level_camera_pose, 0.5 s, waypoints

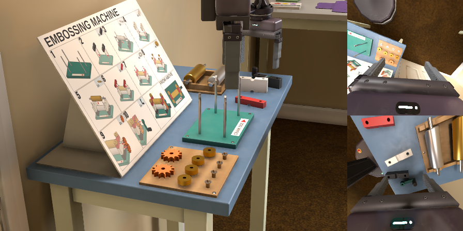R 224 414 1357, 1 100 0, -81 0 59, 96. L 82 241 755, 0 100 0, -6 0 -100, 110. Base. Camera 484, -1 39 92, 100 2 0
R556604589501600500419500559096 L521560439500600500494500400110 B500500500

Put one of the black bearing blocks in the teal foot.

R563604586499600500419499559096 L520560439500600500494500400110
